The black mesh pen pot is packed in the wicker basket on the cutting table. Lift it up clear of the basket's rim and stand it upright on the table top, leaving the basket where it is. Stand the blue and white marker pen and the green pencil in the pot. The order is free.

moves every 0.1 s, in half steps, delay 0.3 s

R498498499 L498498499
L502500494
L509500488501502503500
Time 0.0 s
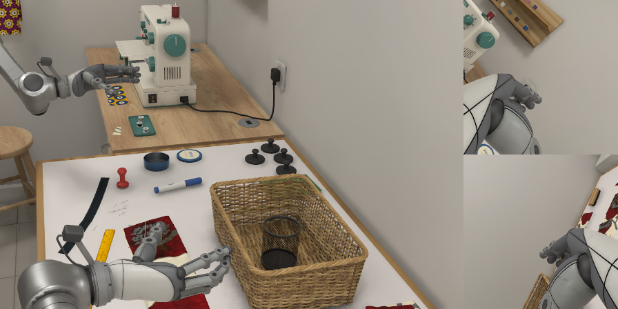C527 R491638448547495588588516454104t509490633i525612635m507613635r489613631e383682376 L436637627595503468468510406104t509510633i525388635m507387635r489387631e315607660

L520504476504504506500
L534506462507508509500
L545510451506510511500e542594519
L546508449506510511500e558564516
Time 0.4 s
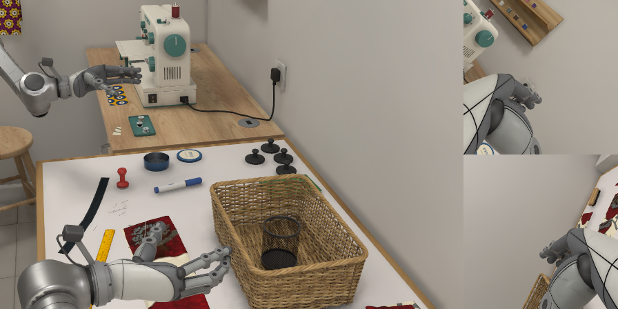C527 R491638448547495588588516454104t509490633i525612635m507613635r489613631e383682376 L437637625594505467467510406104t509510633i525388635m507387635r489387631e316610661

Re500500500 L544508449506508511500e573524511
L543506450506508511500e582482511
L542508452506508513500e586460506
L542506454508510514500e582450500
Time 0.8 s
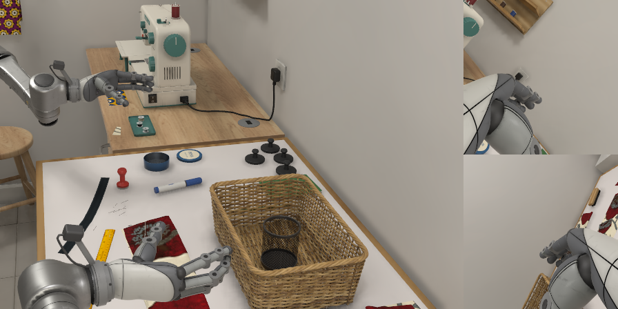C527 R491638448547496588588516454104t509490633i525612635m507613635r489613631e383682376 L446640615591513462460512409104t509510633i525388635m507387635r489387631e323626664

L542506454508510512500e583446496
L548508448508510514500e597446489
L556510438509510516500e610440483
L565512429510512519500e621434470
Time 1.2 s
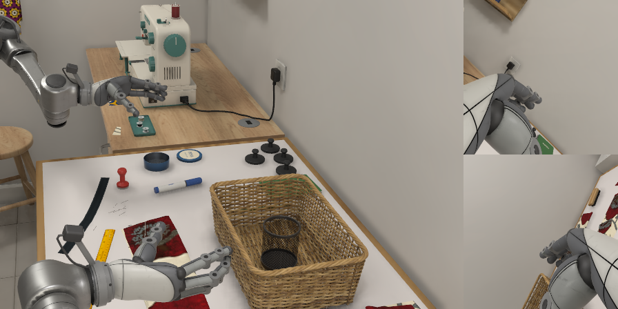C527 R491638448547495588587516454104t509490633i525612635m507613635r489613631e383682376 L454642606588521458455512412104t509510633i525388635m507387635r489387631e340621665

L571514423512514520500e623428460
L575514418513516520500e624428446
L575514418513516520500e617430437
L575512418512514520500e610430427
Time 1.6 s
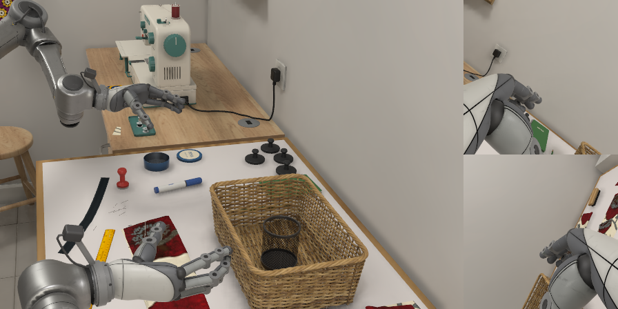C527 R491638448547495588587516454104t509490633i525612635m507613635r489613631e383682376 L467645592581534452446512417104t509510633i525388635m507387635r489387631e362610662

L575514418512514520500e602432420
L576514416512514520500e597438411
L575514418512514520500e589442406
L575514418510512519500e583450399
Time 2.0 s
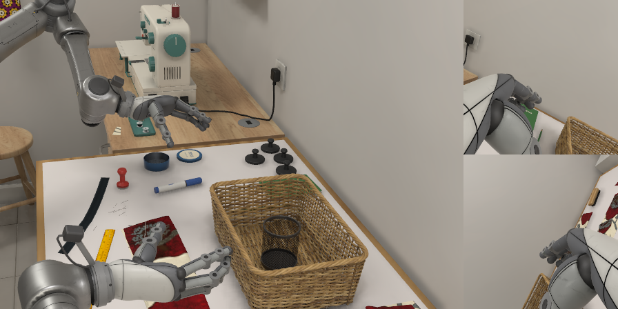C527 R491638448547495588587516454104t509490633i525612635m507613635r489613631e383682376 L483649575570549448436510424104t509510633i525388635m506387635r489387631e386596650

L575514418509510516500e578458395
L575516418508510514500e574468389
L576516416506510511500e567474385
L574516415506508511500e560480380
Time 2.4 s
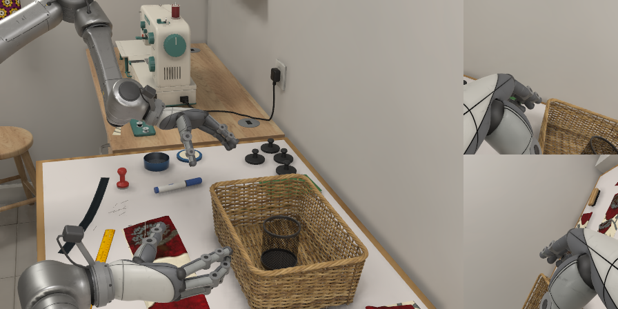C527 R491638448547495588587516454104t509490633i525612635m507613635r489613631e383682376 L499654558557562446428507431104t509510633i525388635m506387635r489387631e404584631

L574516415506508511500e556486374
L569514422506508511500e546490376
L559512433505506510500e536496387
L544510449503504508500e526502407
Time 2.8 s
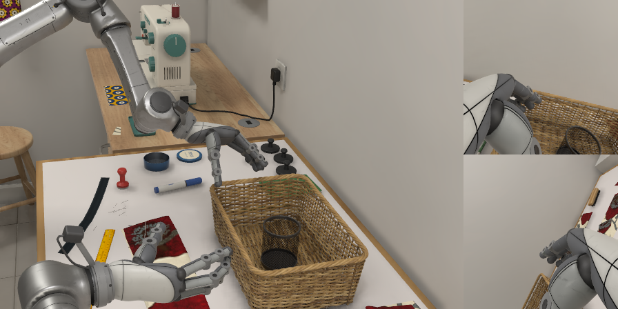C527 R491638448547495588587516454104t509490633i525612635m507613635r489613631e383683376 L514658541548569445423503437104t509510633i525388635m506387635r489387631e417578608

L528508466502504505500e517506436
L514504480
hold
L498498499
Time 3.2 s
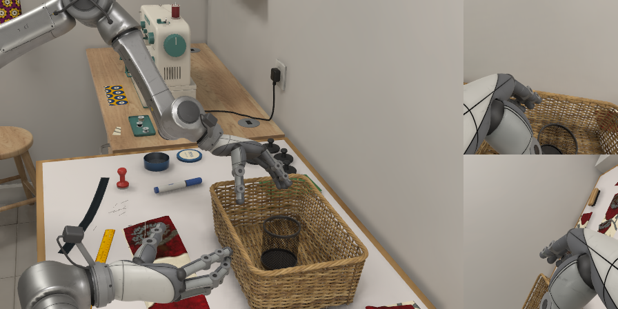C527 R491638447547495588588516454104t509490633i525612635m507613635r489613631e383682376 L526661528540574446420500440104t509510633i525388635m507387635r489387631e425576586

L497498501
hold
L500504500
L504510500
L512522496e514520475
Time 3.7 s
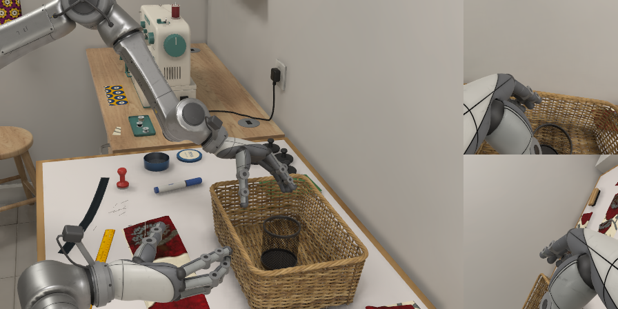C527 R491638448547495588588516454104t509490633i525612635m507613635r489613631e383682376 L527661527540574446419500441104t509510633i525388635m507387635r489387631e426576582

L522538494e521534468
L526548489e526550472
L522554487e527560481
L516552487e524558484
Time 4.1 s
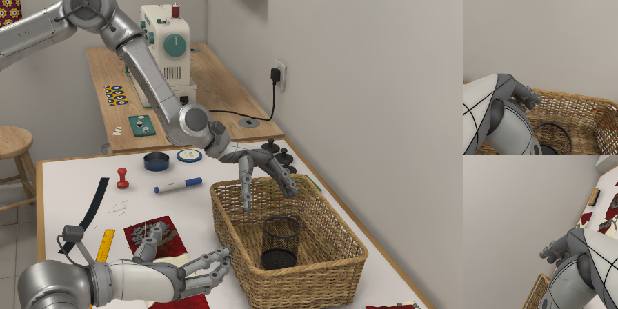C527 R491638448547495588588516454104t509490633i525612635m507613635r489613631e383682376 L529664526540574446419500441104t509510633i525388635m507387635r489387631e427578580

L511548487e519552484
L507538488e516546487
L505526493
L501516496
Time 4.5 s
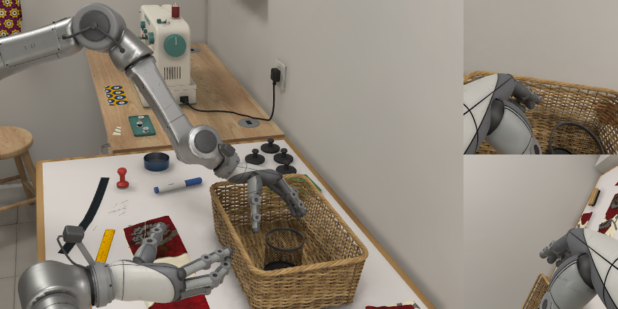C527 R491638448547495588588516454104t509490633i525612635m507613635r489613631e383682376 L534674524539574446419500441104t509510633i525388635m507387635r489387631e432588576

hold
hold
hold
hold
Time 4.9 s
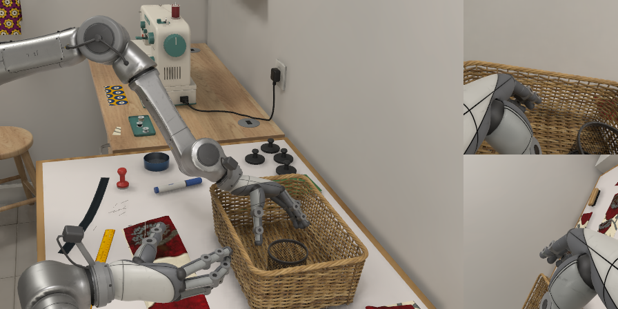C527 R491638448547495588588516454104t509490633i525612635m507613635r489613631e383683376 L536681521540574446419500441104t509510633i525388635m507387635r489387631e434595575

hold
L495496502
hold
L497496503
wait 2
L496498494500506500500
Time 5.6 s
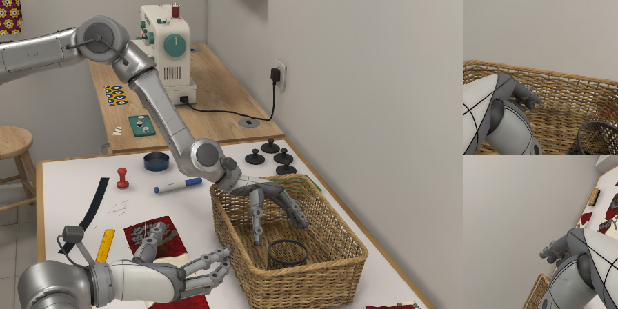C527 R491638448547495588588516454104t509490633i525612635m507613635r489613631e383683376 L535681522540574446419500441104t509510633i525388635m507387635r489387631e434595575

L492496482502512501500e502504494
L491496464502524501500e503508493
L489496451502532501500e505516493
L492500445500532500500e507528492
L499498444500526500500
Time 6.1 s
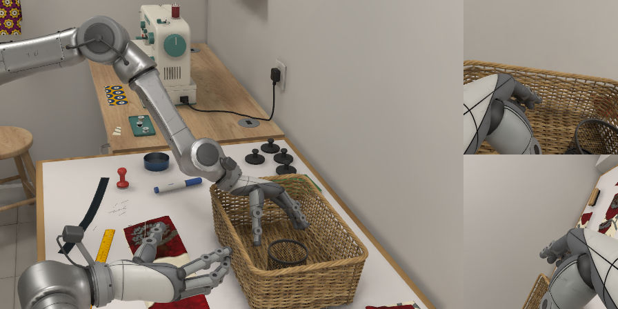C527 R491638448547495588588516454104t509490633i525612635m507613635r489613631e383682376 L535681520537575445417500444104t509510633i525388635m506387635r489387631e434595575

L506498442500520500500
L510496446500514500500
L510498459500508500500
L508496475500504500500
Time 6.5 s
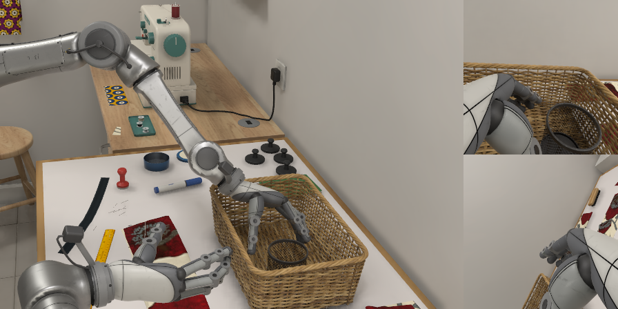C527 R491638448547495588588516454104t509490633i525612635m507613635r489613631e383683376 L534681509525575439408500462104t509510633i525388635m507387635r489387631e435598573

L503496488
hold
hold
hold
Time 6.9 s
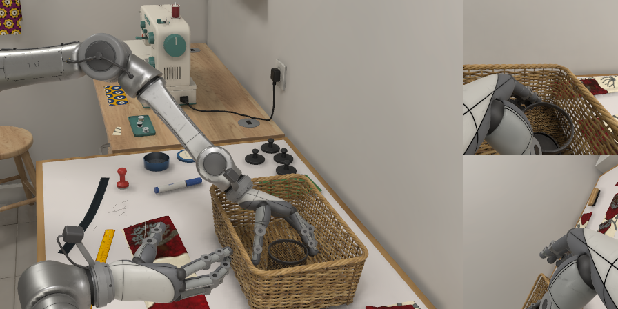C527 R491638447547495588588516454104t509490633i525612635m507613635r489613631e383682376 L536681500520576438405500469104t509510633i525388635m507387635r489387631e436603567

Lt500497501i500503501m500503500r500504500
Lt501493501i500507501m500507500r500507500
Lt502491500i500510500m500510500r500509500
Lt502490500i500510499m500511500r500510500
Lt502491499i500509499m500510500r500510500
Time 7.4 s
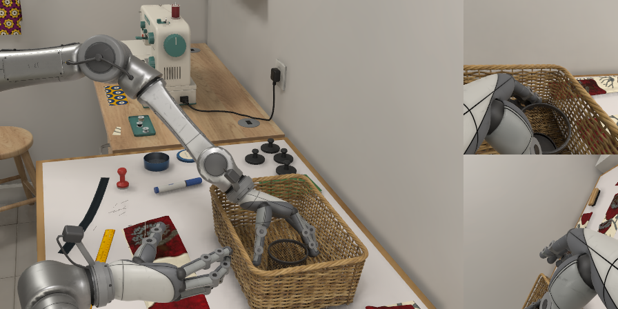C527 R491638448547495588588516454104t509490633i525612635m507613635r489613631e383683376 L536681499520576438405500469103t509508634i525389635m506389635r489389631e436603567

Lt502491500i500509500m500510500r500511500
Lt502490500i500510500m500511500r500511500
Lt500495501i500502501m500501500r500505500
Lt501485500i500505500m500501499r500501500
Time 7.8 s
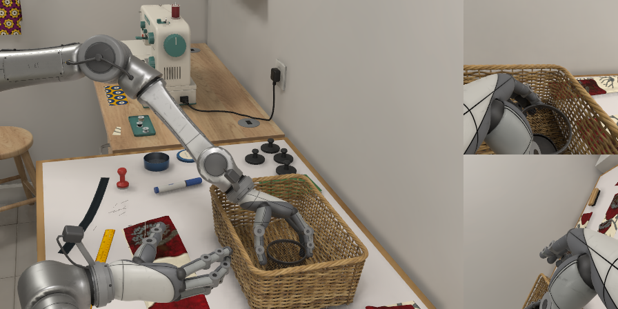C527 R491638448547495588588516454104t509490633i525612635m507613635r489613631e383683376 L536681499520576438405500469077t511495634i525403635m506402635r489402631e436603567

Lt502475499i499510500m500503499r500502500
L497496501t502474498i499513499m500506499
L497490501t501475498i499514500m500508500
L497474503t501475498
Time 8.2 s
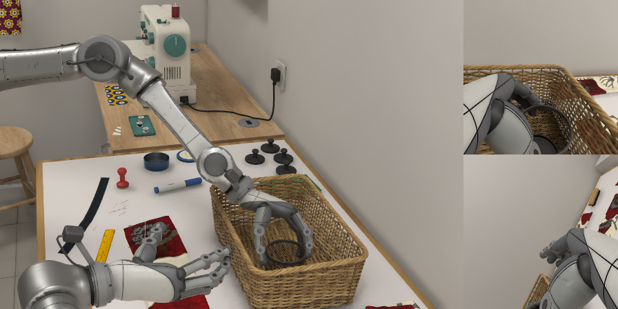C527 R491638448547495588588516454104t509490633i525612635m507613635r489613631e383682376 L536681499520576438405500469074t511494634i525405635m506403635r489408631e436603567

L495452507t501475498
L495428513500496500500t501475498i499514499
L493404519500492500500t501475498
L489392528500488500500t501475498
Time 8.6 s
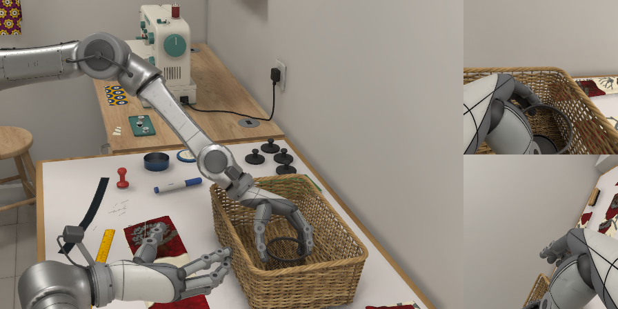C527 R491638448547495588588516454104t509490633i525612635m507613635r489613631e383683376 L536678499520576438405500469073t511493634i525405636m506404635r489408631e436601567

L486388535500484500500t501475498
L484398547500482500500t501475498
L481414559500480500500t501475498
L476442577500478500500t501475498
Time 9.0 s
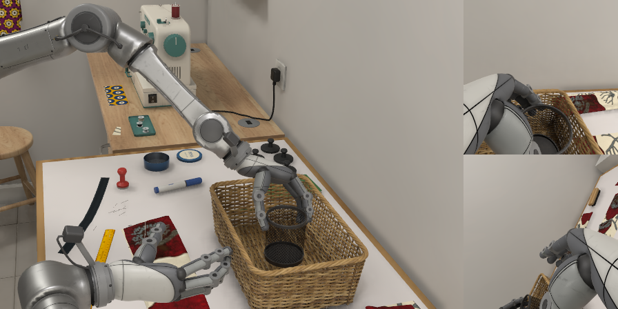C527 R491638448547495588588516454104t509490633i525612635m507613635r489613631e383683376 L535659504524575439407500463073t511494634i525406635m506404635r489408631e431586565

L472466594502476501500t501475498
L469484606502474501500t501475498
L467496612502474501500t501475498e477468553
L465500615500474500500t501475498e480476563
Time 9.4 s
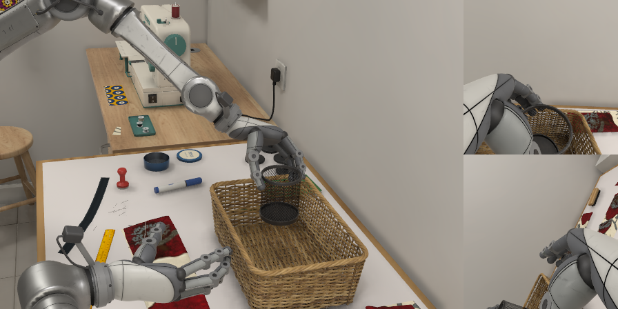C527 R491638448547495588588516454104t509490633i525612635m507613635r489613631e383683376 L531644517533575443414500449073t511494634i525406635m506404635r489408631e422568564

L465502617500474500500t501475498e480482561
L467500616502474501500t501475498e479484558
L468500614502474501500t501475498e479488558
L465502615502472501500t501475498e478492560
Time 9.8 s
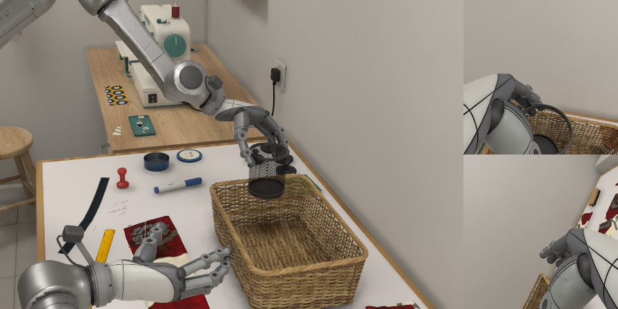C527 R491638448547495588588516454104t509490633i525612635m507613635r489613631e383682376 L525643539543575450424500435073t511494634i525406635m506404635r489408631e415559575

L465502615500472500500t501475498e478498562
L467506612500474500500t501475498e480504561
L470518609499474502500t501475498e485512559
L470534602501474503500t501475498e495522556
